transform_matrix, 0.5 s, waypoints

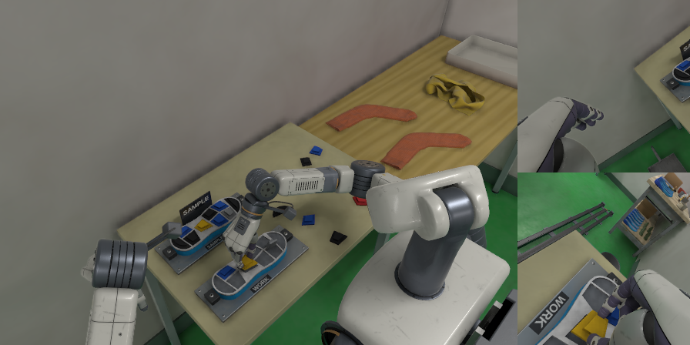R 468 43 70, 0 0 -100, -15 99 0, 11, tips 16 29 124, 16 65 126, 6 45 63, -10 43 55, -22 42 51. L 452 350 312, 0 0 -100, -100 0 0, 96, tips 15 12 123, 21 -106 124, 4 -106 125, -13 -107 122, -28 -104 102. Camera -57 443 1010, 55 -48 -68, -69 -73 -4
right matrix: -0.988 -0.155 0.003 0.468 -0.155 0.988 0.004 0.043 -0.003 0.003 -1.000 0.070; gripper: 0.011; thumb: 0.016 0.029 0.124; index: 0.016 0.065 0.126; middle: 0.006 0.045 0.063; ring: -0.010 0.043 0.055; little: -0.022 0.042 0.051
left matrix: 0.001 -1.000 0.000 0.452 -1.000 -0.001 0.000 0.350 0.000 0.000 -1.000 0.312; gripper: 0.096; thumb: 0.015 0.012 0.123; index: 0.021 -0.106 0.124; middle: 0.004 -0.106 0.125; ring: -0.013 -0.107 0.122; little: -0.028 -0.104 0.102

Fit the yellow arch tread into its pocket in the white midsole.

right matrix: -0.986 -0.165 -0.018 0.469 -0.165 0.986 0.005 0.041 0.017 0.008 -1.000 0.053; gripper: 0.000; thumb: 0.016 0.041 0.121; index: 0.017 0.052 0.122; middle: 0.006 0.044 0.063; ring: -0.010 0.043 0.056; little: -0.021 0.041 0.051
left matrix: 0.002 -1.000 0.000 0.452 -1.000 -0.002 0.001 0.350 -0.001 0.000 -1.000 0.312
